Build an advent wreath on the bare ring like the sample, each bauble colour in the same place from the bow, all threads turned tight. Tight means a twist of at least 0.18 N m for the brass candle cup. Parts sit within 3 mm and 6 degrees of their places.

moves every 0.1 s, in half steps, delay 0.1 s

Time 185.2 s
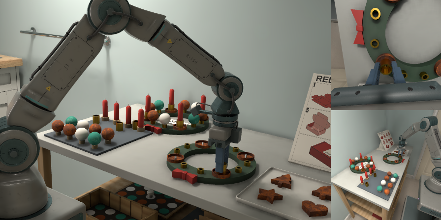C516 R540614500500600500562500579026e465510490

R499500502503612499500
R499500502503610499500e492504533
R499500502503610499500
R499498502503610499500
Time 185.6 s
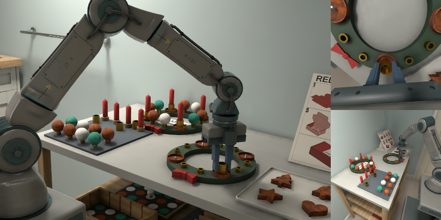C516 R540614500500600500599500512026e463511496

R499498502503612499500
R499498502503612499500
R499498502502610501500e493512535
R499498502500610500500
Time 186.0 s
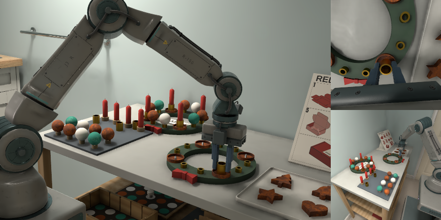C516 R540614500500600500579500438026e462513502

R499498502500610500500
R499498502502612501500
R499498502503612499500
R499498502503610499500e493518538
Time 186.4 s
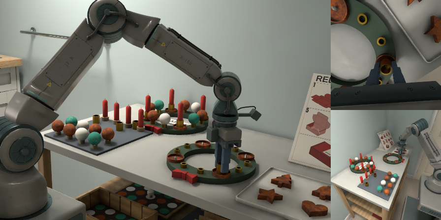C516 R540614500500600500511500401026e461516509

R499500502502610501500
R499500502502610501500
R499500502502612501500
R499500502502612501500
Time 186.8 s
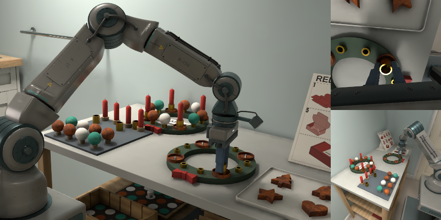C516 R540614500500600500438500421026e460520517

R499500502502610501500e495528539
R499500502503610499500
R499500502501612498500
R499500502500612500500
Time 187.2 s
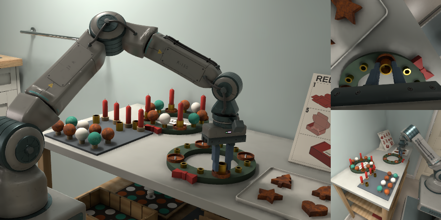C516 R540614500500600500401500489026e460526524

R499500502500610500500e498534534
R499500502503610499500
R499498502501594498500
R499498502500554500500
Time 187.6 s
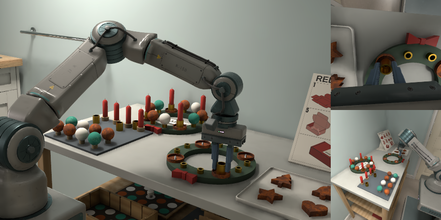C516 R540614500500600500419500559026e460532530

R499498502500518500500
hold
R499500502500500500500
hold
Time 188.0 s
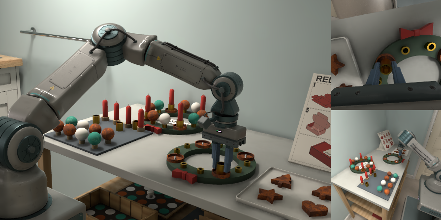C516 R540614500500600500425500566026e460533530

hold
R500500500500500500500
hold
hold
hold
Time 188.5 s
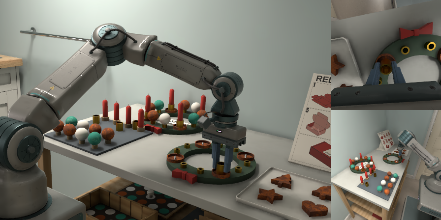C516 R540614500500600500425500566026e460533530

R500500500500500500500
hold
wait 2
R500500500500498500510
R500500500500498500509
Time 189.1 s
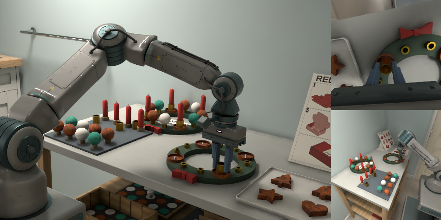C516 R540613500500600500426500567034e460533530

hold
hold
R498500499500494500500
R500500500500458500500
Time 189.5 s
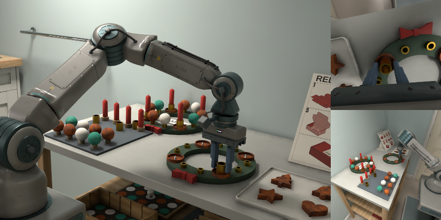C516 R540614501500600500424500565035e460533530

R499500502498418499500
R500498500498394499500e498468473
R498498499500390500500
R501500498500390500500
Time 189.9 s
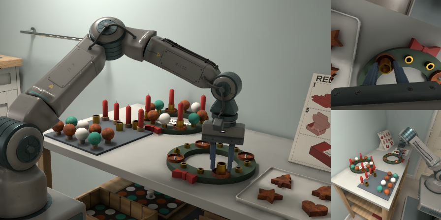C516 R540613501500600500400500505035e460527525

R500500500500390500500e501472468
R500500500500388500500
R500500500500388500500
R501498498498390499500
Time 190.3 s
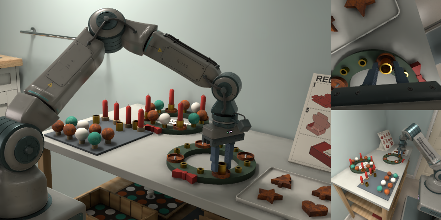C516 R540614500500600501426500433035e460521518

R500498500498390499500e501478471
R499500502498390499500
R500500500499390502500
R500498500500390500500
